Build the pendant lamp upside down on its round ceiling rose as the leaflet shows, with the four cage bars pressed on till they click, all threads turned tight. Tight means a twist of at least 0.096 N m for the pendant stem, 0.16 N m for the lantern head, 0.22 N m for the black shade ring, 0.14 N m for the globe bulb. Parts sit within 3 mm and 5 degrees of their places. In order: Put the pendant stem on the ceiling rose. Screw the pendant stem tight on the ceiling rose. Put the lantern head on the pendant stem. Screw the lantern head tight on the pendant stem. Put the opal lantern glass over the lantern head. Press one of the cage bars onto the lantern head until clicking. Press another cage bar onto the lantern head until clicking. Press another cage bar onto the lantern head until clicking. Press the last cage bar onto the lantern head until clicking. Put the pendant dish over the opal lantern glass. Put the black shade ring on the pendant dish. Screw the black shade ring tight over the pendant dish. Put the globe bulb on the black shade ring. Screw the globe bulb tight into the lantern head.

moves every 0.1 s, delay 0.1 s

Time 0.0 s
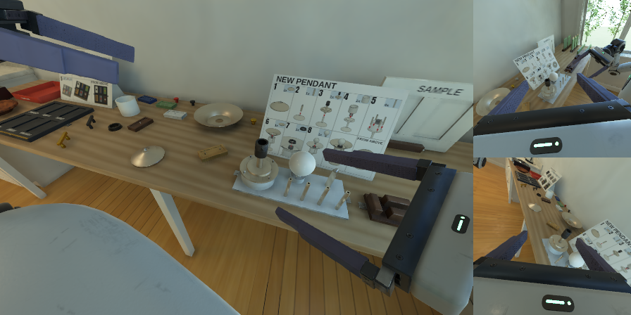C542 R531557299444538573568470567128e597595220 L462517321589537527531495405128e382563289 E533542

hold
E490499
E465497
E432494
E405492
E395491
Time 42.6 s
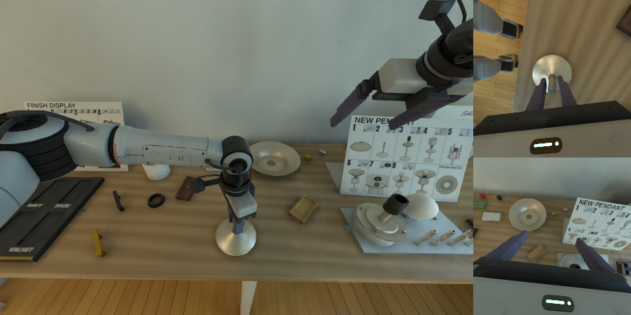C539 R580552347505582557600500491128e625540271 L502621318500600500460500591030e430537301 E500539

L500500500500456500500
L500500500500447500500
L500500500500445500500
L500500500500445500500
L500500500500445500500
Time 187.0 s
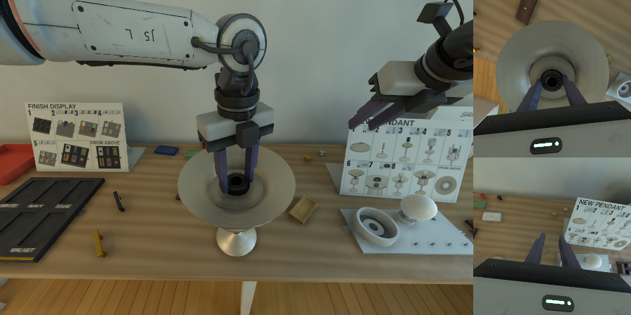C539 R580553347505582557600500491036e629522261 L502575318500600500592500539054e432502291 E500539

L500503500500554500500e497511505
L500503500500554500500
L500503500500553500500
L500503501500553500500
L500503501499554500500
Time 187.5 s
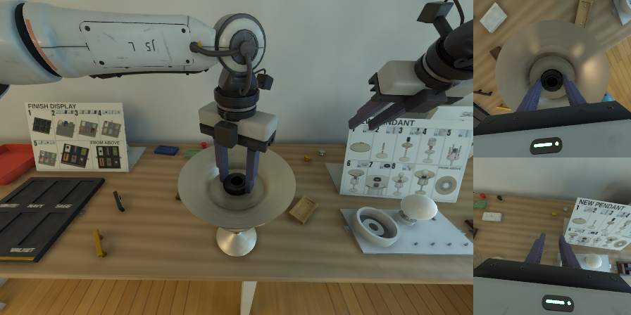C539 R580553347505582557600500491036e629521261 L502575318500600500583500444054e431508294 E500539

L500503500499554500500
L500503500500554500500e499510504
L500503500500554500500
L500503500500554500500
L501503500500554500500
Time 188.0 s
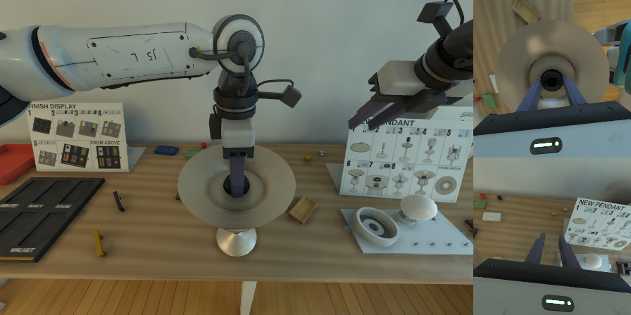C539 R580553347505582557600500491036e629521261 L502575318500600500496500400054e430514297 E500539

L501503500500553500500
L500503500500553500500e500506502
L500503500500554500500
L501504500500554500500
L501504500500554500500
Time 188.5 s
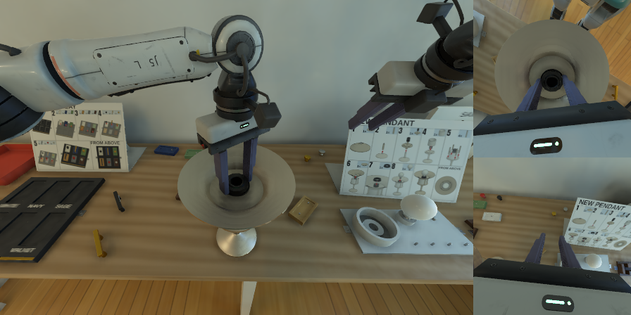C539 R580553347505582557600500491036e629522261 L502575318500600500414500449054e430518298 E500539

L500504500500554500500
L500504499500554500500
L500503499500554500500
L500502500500554500500
L500501500500550500500
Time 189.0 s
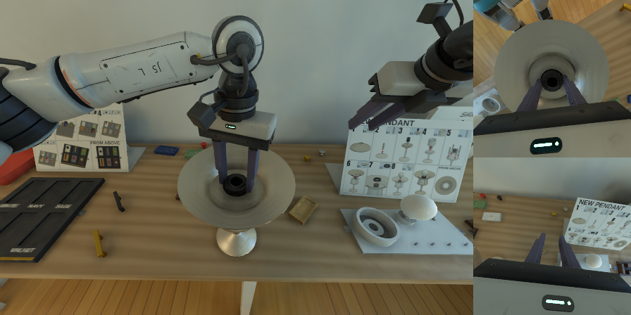C539 R580553347505582557600500491036e629522261 L502575318500600500411500546054e431523299 E500539

L500501500500531500500
L500501500500511500500
hold
hold
L500501500500500500518
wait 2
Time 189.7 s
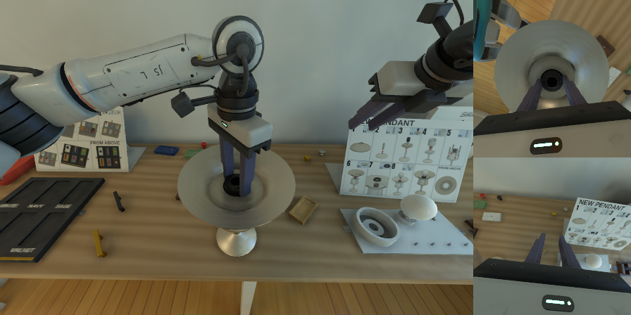C539 R580553347505582557600500491036e629522261 L502575318500600500442500582054e431525300 E500539

hold
L500500500
hold
L500499500500488500500
L500500500500467500500e498493498
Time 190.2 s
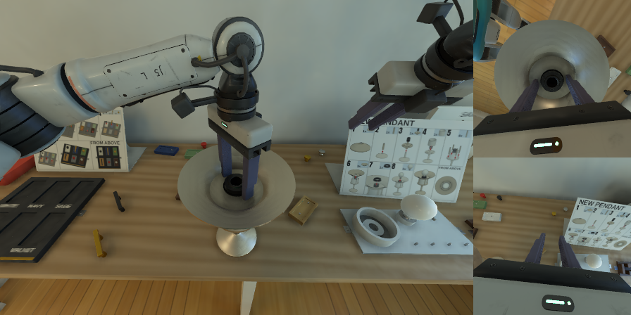C539 R580553347505582557600500491036e629522261 L502576318500600500442500582072e431525300 E500539

L500500500500452500500
L500500500500448500500
L500500500500447500500
L500500500500447500500
L500500500500447500500
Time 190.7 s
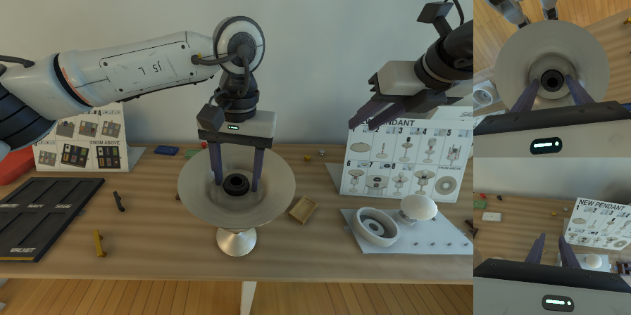C539 R580553347505582557600500491036e629521261 L502575318500600500401500512072e431521299 E500539

L500500500500447500500
L500500500500447500500e498491497
L500500500500447499500
L499500500500447500500
L500500500500447500500
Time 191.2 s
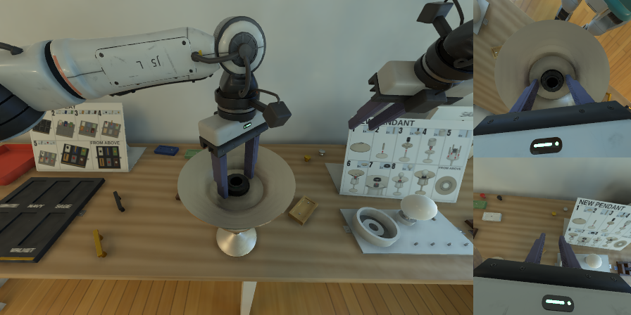C539 R580553347505582557600500491036e629521261 L502576318500600500437500423072e430517298 E500539

L500500500500447500500e500489496
L500500500500447500500
L500499500500447500500
L500500500500447500500
L500500500501447500500
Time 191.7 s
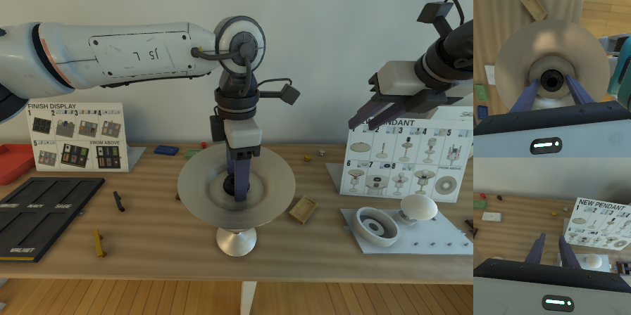C539 R580553347505582557600500491036e629521261 L502575318500600499532500405072e431512296 E500539

L500500500501448500500
L500500500500448500500e501487494
L500500500500447500500
L500500500500447500500
L500500500500447500500
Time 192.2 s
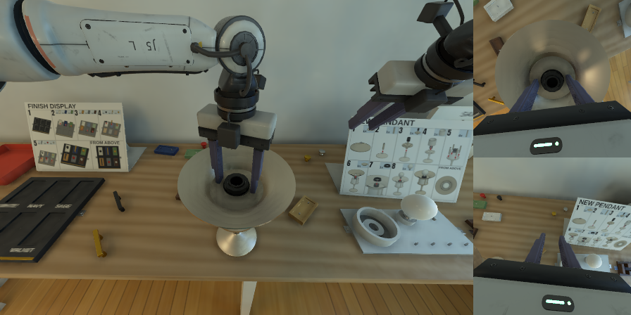C539 R580553347505582557600500491036e629521261 L502575318500600500597500476072e431506293 E500539

L500500500500447500500
L501499500501447500500
L500500500500447500500
L500500499500447500500
L500500500500459500500
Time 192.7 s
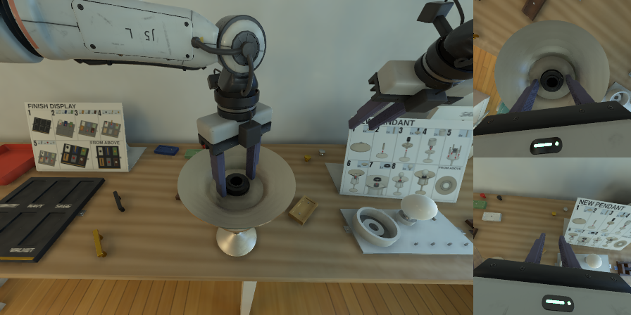C539 R580553347505582557600500491036e629521261 L502575318500600500572500569072e433500290 E500539

L500500500500481500500e503492496
hold
L499500500500500500500
hold
L500500500500500500460
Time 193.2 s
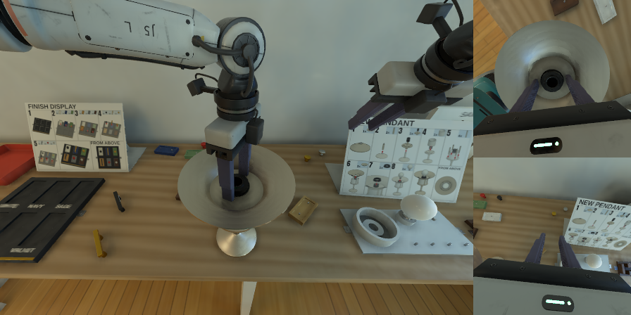C539 R580553347505582557600500491036e629522261 L502576318500600500542500591072e434497288 E500539

L500500500500500500460
L500500500500500500460
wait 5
L500500500500500500490
L500500500500500500490
L500500500500512500490
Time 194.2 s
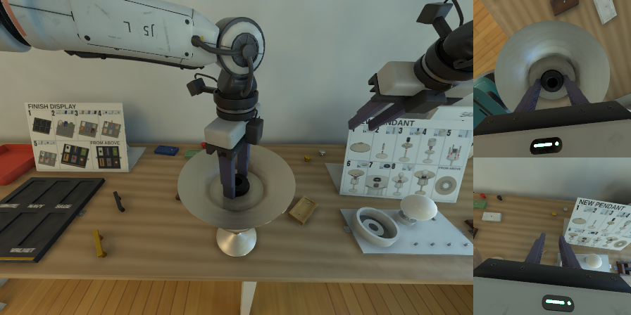C539 R580553347505582557600500491036e629522261 L502576318500600500542500591059e434497288 E500539

L500502500500532500500
L500503500500546500460
L500503500500551501490
L500503500500552501490
L500503500500552500490
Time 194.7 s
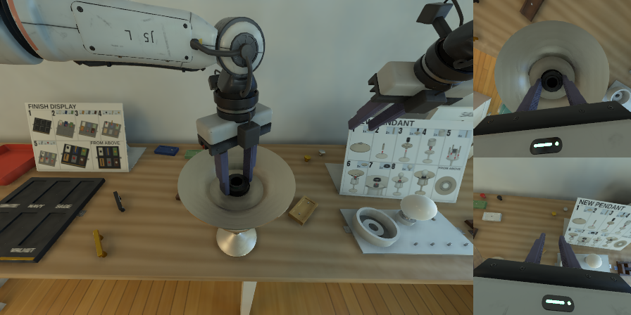C539 R580553347505582557600500491036e629522261 L502576318500600500586500551053e432501291 E500539

L500503500500552500500
L500503500500552501500
L500503500500552501500
L500503500500552500500e499510504
L500503500500552500500
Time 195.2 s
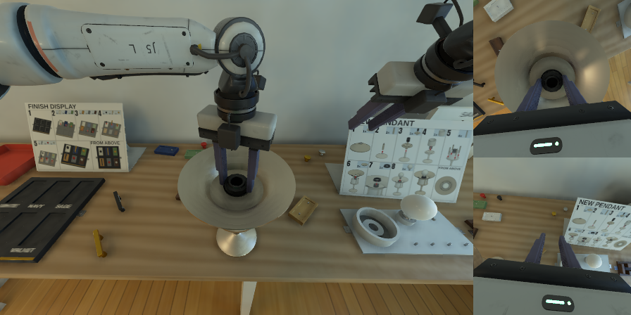C539 R580553347505582557600500491036e629522261 L502576318500600500590500457053e431508294 E500539

L500503500500552500500
L500503500500552500500
L500503500500552500500
L500503500500551500500
L500504500500551500500
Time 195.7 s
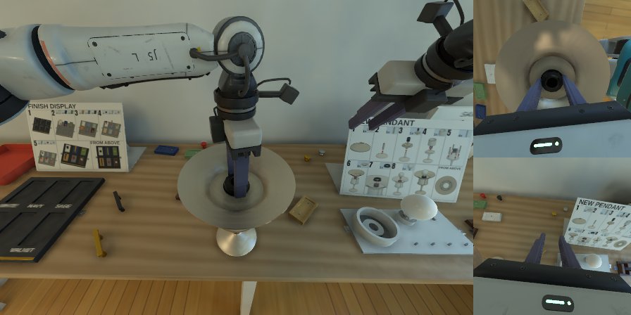C539 R580553347505582557600500491036e629521261 L502575318500600500515500401053e430513297 E500539

L500504500500552500500e499506502
L500504500500552500500e500506502
L500504500500552500500
L500504500500552500500
L500504500500552500500
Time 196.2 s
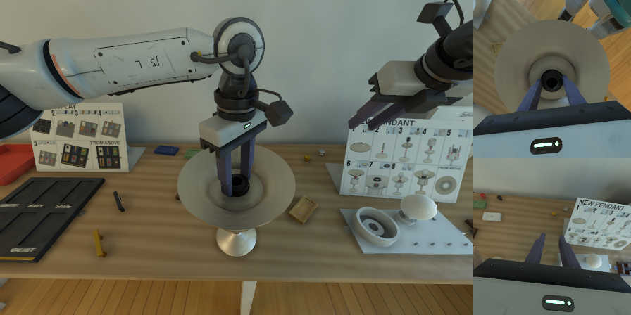C539 R580553347505582557600500491036e629522261 L502576318500600500421500439053e430518298 E500539

L500504500500552500500
L500504500500552500500
L500504500500552500500
L500504500500552500500
L500504500500552500500
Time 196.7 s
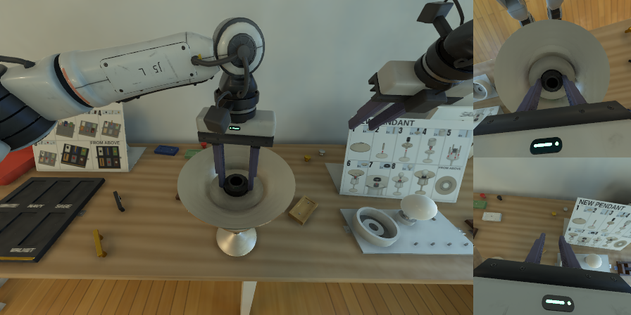C539 R580553347505582557600500491036e629521261 L502576318500600500402500522053e431522299 E500539

L500503500500552500500
L500502500499551500500e501503501
L500501500499540500500
L500501500500520500500
hold
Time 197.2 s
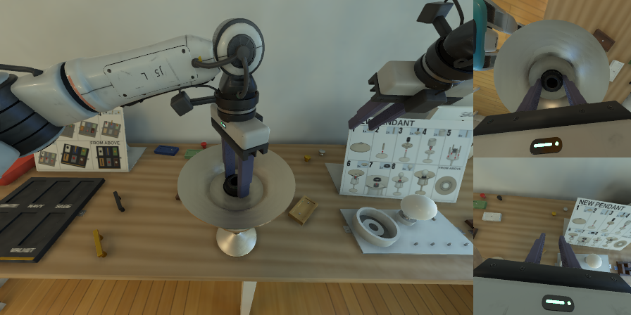C539 R580553347505582557600500491036e629522261 L502576318500600500457500590053e431524300 E500539

hold
L500501500500500500519
hold
hold
hold
hold
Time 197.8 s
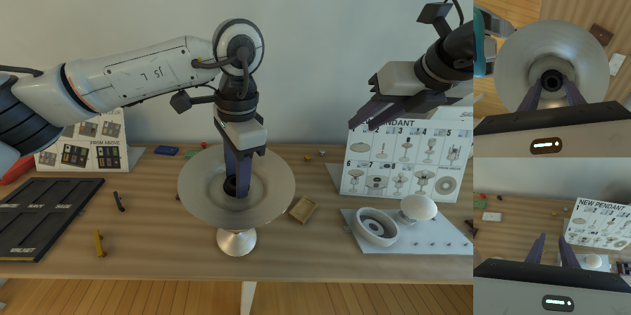C539 R580553347505582557600500491036e629522261 L502576318500600501461499592063e431525300 E500539

hold
L501499500500496500500
L500499500500477500500
L500500500500457500500
L500500500500447500500
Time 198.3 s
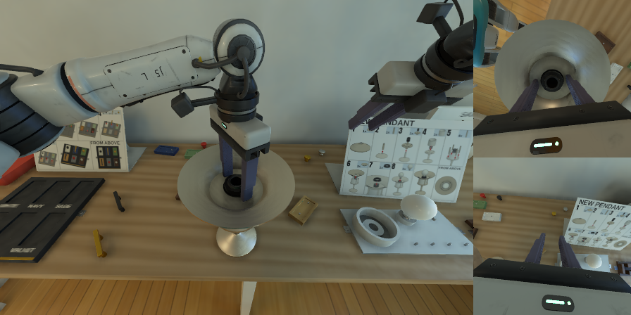C539 R580553347505582557600500491036e629522261 L502576318500600500441500581072e431524300 E500539

L500500500500446500500
L500500500500446500500
L500500500500446500500
L500500500500446500500e498491497
L500500500500446499500
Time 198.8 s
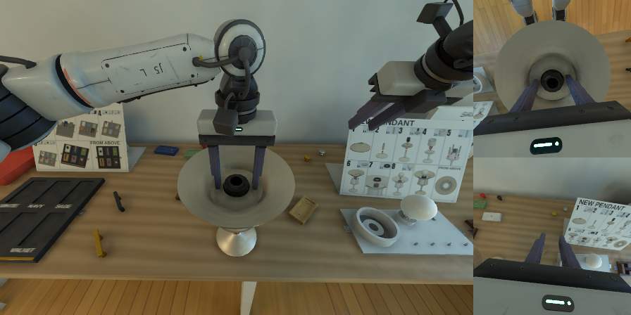C539 R580553347505582557600500491036e629521261 L502576318500600500400500491072e431522299 E500539

L500500500500446499500
L500500500500446500500
L500500500500446500500
L500500500500446500500
L499500500500446500500e500488496
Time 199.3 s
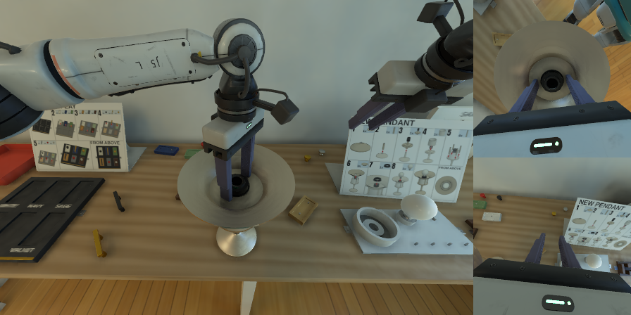C539 R580553347505582557600500491036e629521261 L502576318500600500456500410072e430517298 E500539

L500500500500446500500
L500500500500446500500
L500500500500446500500
L500499500501446500500
L500500500500446500500
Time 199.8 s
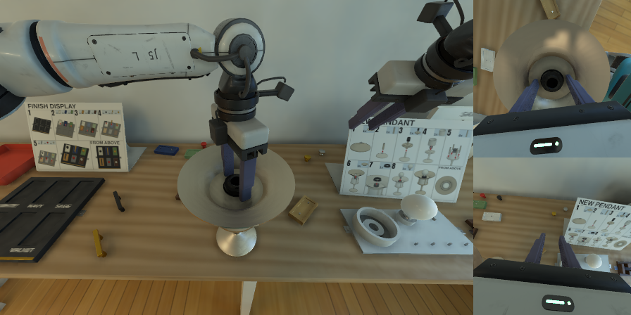C539 R580553347505582557600500491036e629521261 L502576318500600500554500416072e431511296 E500539

L500500500500446500500e501488495
L500500500500445500500
L500500500501446500500
L500500500500446500500
L500500500500446500500
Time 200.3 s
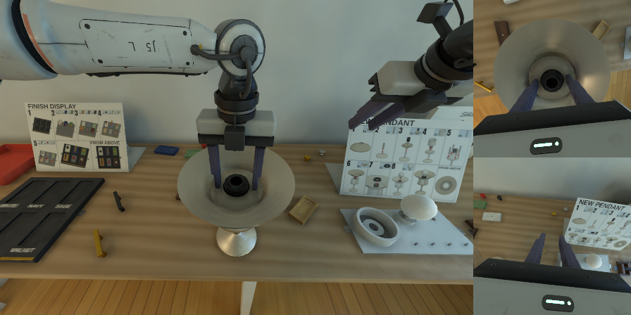C539 R580553347505582557600500491036e629521261 L502576318500600500600500503072e431506293 E500539

L500500500500446500500e504485492
L500500500500446500500
L500499500500446500500
L500500500500446500500
L500500500500450500500
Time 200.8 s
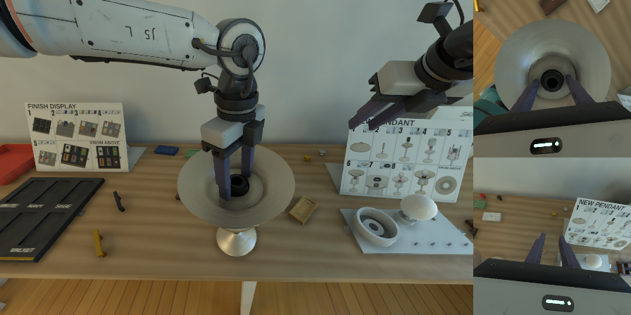C539 R580553347505582557600500491036e629521261 L502576318500600500539500592072e434497288 E500539

L500500500500469500500
L500500500500489500500
hold
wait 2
L501499499500500500460
L500499500500500500460
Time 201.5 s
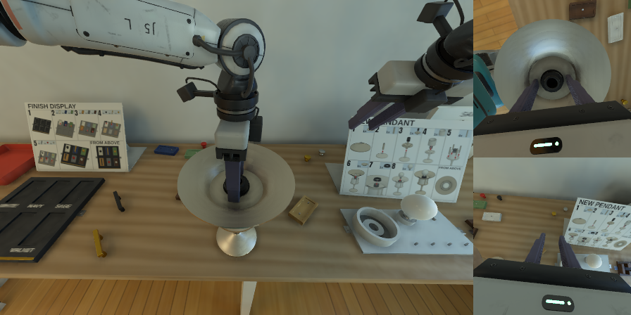C539 R580553347505582557600500491036e629521261 L502576318500600500512500599072e435495287 E500539

L500499500500501500460
L500500500500500500460
L500500500500500500460
L500500500500500500490
L500501500500504500490
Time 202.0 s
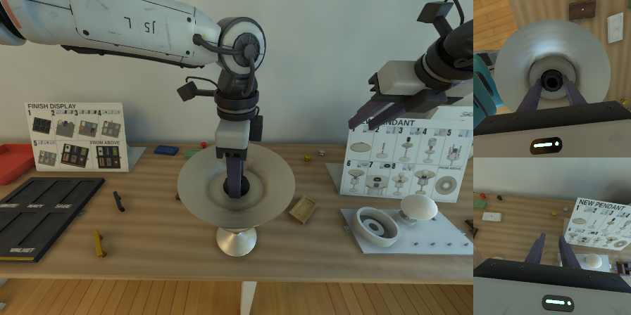C539 R580553347505582557600500491036e629521261 L502576318500600500512500599053e435495287 E500539

L500502500500523500490
L500503500500543500500
L500503500500552500500
L500504500500555500500
L500504500500555500500
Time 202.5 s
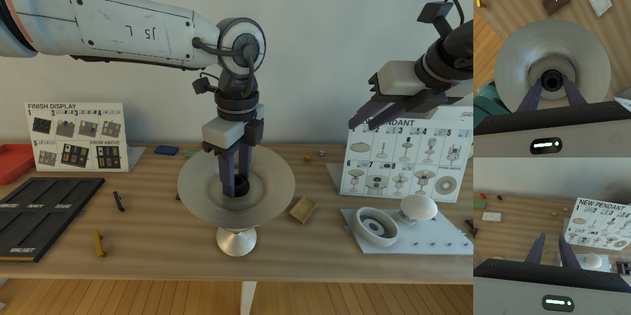C539 R580553347505582557600500491036e629521261 L502576318500600500561500579053e433499290 E500539

L500504500500555500500
L500504500500555500500e497511506
L500504500500555500500
L500504500500555500500
L500504500500554500500
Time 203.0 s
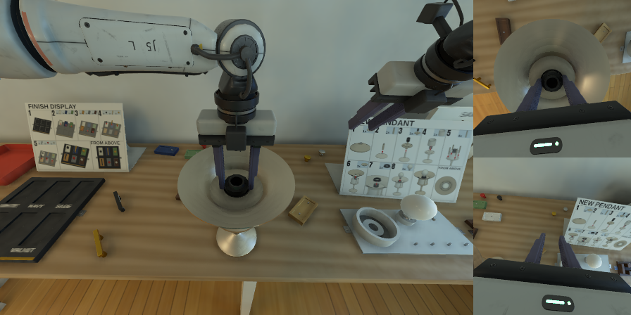C539 R580553347505582557600500491036e629522261 L502576318500600500599500488053e431506293 E500539

L500504500500554500500
L500504500500555500500
L500504500500555500500
L500504500500555500500
L500504500500555500500e500509503
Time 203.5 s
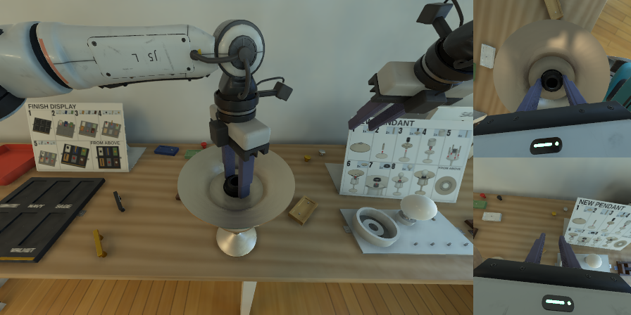C539 R580553347505582557600500491036e629522261 L502576318500600500541500409053e430512296 E500539

L500504500500555500500e500508503
L500504500500555500500
L500504500500555500500
L500504500500555500500
L500504500500555501500
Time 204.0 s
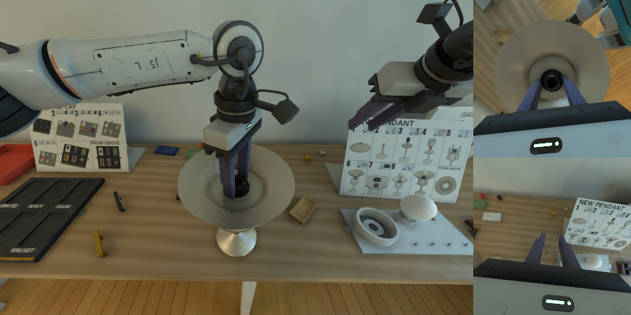C539 R580553347505582557600500491036e629522261 L502576318500600500443500418053e430517298 E500539

L500504500500555501500
L500504500500554500500
L500504500500554500500
L500504500500555501500
L500504500500555501500e501505501
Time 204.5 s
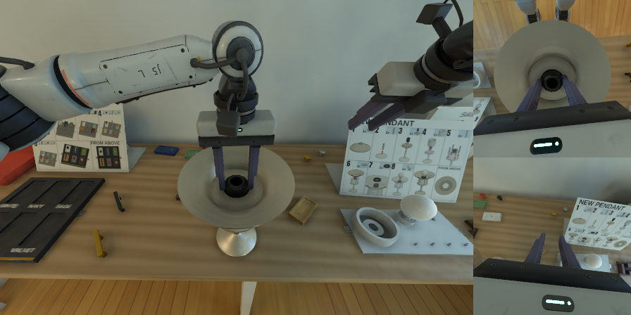C539 R580553347505582557600500491036e629522261 L502576318500600500400500506053e430522299 E500539

L500504500500555500500e501504501
L500503500500555500500
L500501500500551500500
L500501500500532500500
hold
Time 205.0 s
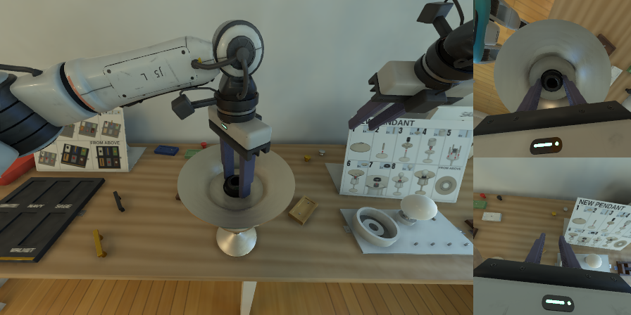C539 R580553347505582557600500491036e629521261 L502576318500600500452500588053e431525300 E500539

L500501499500502500500
hold
L500501500500500500519
hold
hold
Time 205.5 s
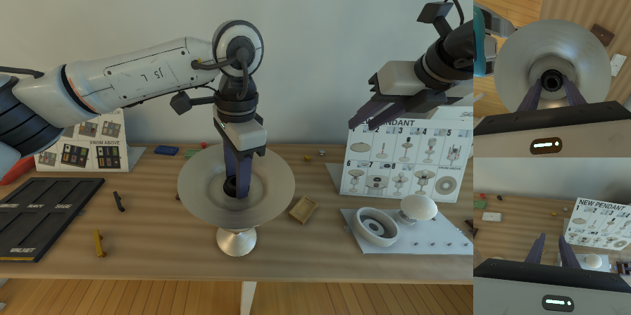C539 R580553347505582557600500491036e629521261 L502576318500600500461500592053e431525300 E500539

hold
hold
hold
L500500500500497500500
L500500500500480500500
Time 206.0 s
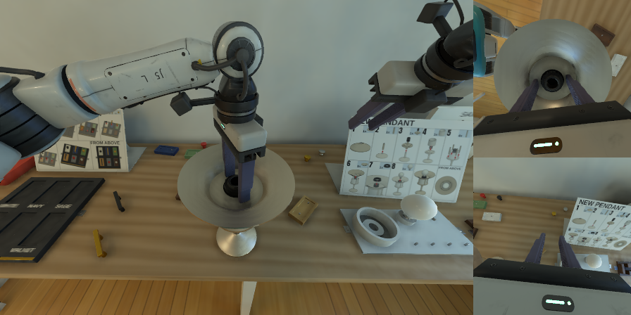C539 R580553347505582557600500491036e629521261 L502577318500600500460500592072e431525300 E500539

L500500500500461500500
L500500500500452500500
L500500500500451500500
L500500500500451500500
L500499500500450500500
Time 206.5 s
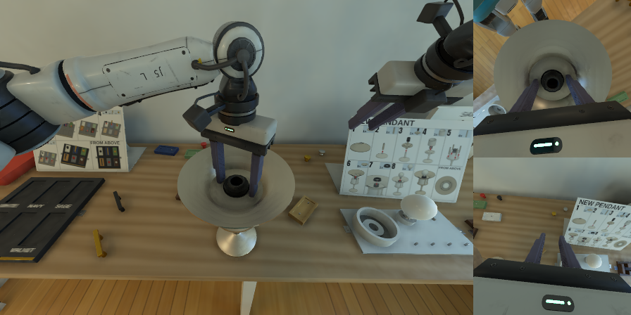C539 R580553347505582557600500491036e629521261 L502577318500600500408500539072e431523299 E500539

L500500500500450500500e499489497
L500500500500451500500
L500500500500451500500
L500500500500451500500
L500500500500451500500
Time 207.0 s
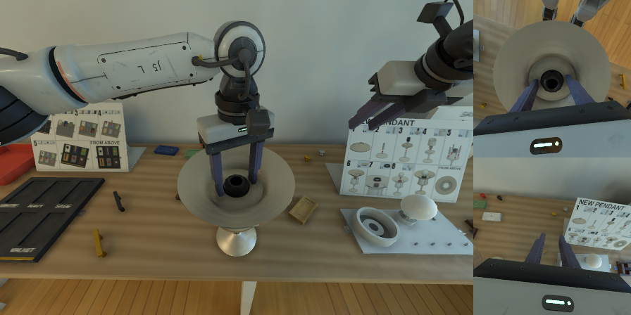C539 R580553347505582557600500491036e629521261 L502577318500600500414500448072e431519298 E500539

L500500500500451499500
L500500500500451500500
L500500500500454500500
L501500500501472500500
L500500500500490500500
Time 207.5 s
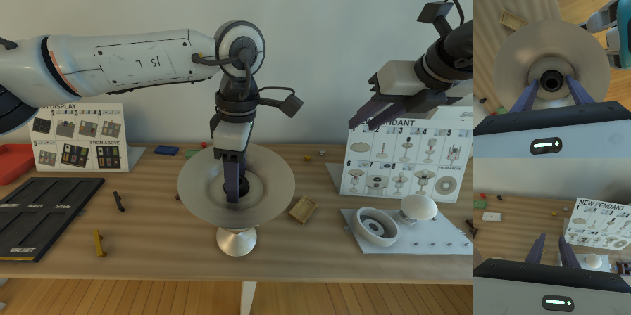C539 R580553347505582557600500491036e629521261 L502577318500600500485500401072e431516297 E500539

hold
hold
L499500500
L499500501501501500460
L499500501501501500460
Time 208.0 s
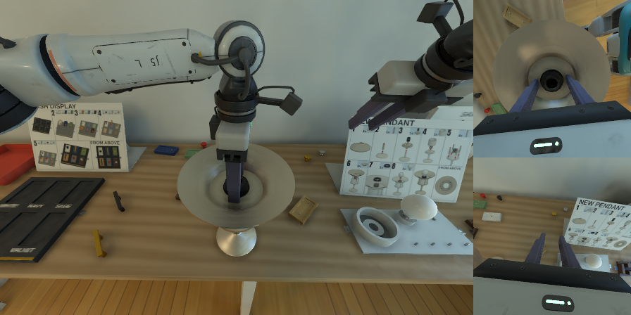C539 R580553347505582557600500491036e629521261 L502576318500600500488500401072e430515297 E500539

L500500500500500500460
hold
hold
L500500501500500500460
L500501500500503500490
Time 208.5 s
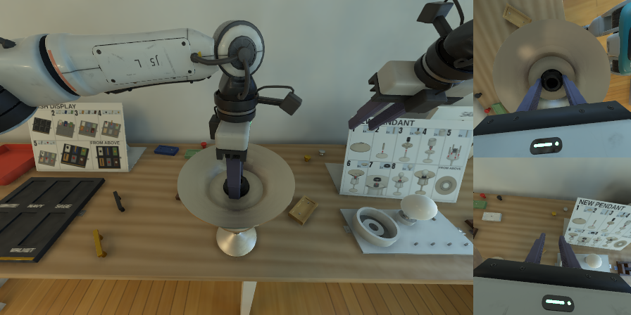C539 R580553347505582557600500491036e629521261 L502576318500600500488500401053e430515297 E500539

L500504500501520500490
L500507500500537500490
L500507501500545500500
L500507500500547500500e498508502
L500507500500547500500e498508502
